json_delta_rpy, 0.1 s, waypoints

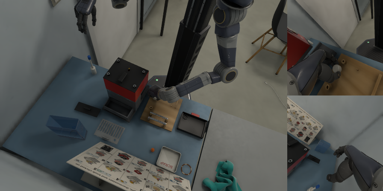R 461 -273 421, 24 9 -97, 91 33 26, 70, tips 15 4 124, 24 89 125, 7 89 125, -10 40 66, -21 39 59. L 343 101 39, 0 0 -100, 16 99 0, 22, tips 16 -28 124, 24 -64 125, 6 -65 125, -10 -40 59, -21 -40 53. Base. Camera 825 400 1068, -37 -31 -88, -68 73 4

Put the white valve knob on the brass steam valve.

{"right": {"position": {"x": 0.2, "y": -0.6, "z": 0.1}, "rotation": {"roll": -0.2, "pitch": 0.3, "yaw": 0.1}, "grip": 0.74, "thumb": {"thumb_x": 0.1, "thumb_y": -0.1, "thumb_z": 0.0}, "index": {"index_x": 0.0, "index_y": 0.2, "index_z": 0.0}, "ring": {"ring_x": 0.0, "ring_y": 0.0, "ring_z": 0.2}, "little": {"little_x": 0.2, "little_y": 0.0, "little_z": 0.0}}, "left": {"position": {"x": 0.4, "y": -0.1, "z": 85.9}, "rotation": {"roll": 0.0, "pitch": -0.2, "yaw": 0.0}, "grip": 0.08, "thumb": {"thumb_x": 1.0, "thumb_y": -21.7, "thumb_z": -6.6}, "index": {"index_x": -1.7, "index_y": 8.5, "index_z": -2.6}, "middle": {"middle_x": 0.0, "middle_y": 10.5, "middle_z": -4.0}, "ring": {"ring_x": -0.1, "ring_y": -0.5, "ring_z": -1.2}, "little": {"little_x": 0.2, "little_y": -0.9, "little_z": -1.7}}, "base": {"forward": 0.3, "left": -0.3, "turn_left": 0.0}}
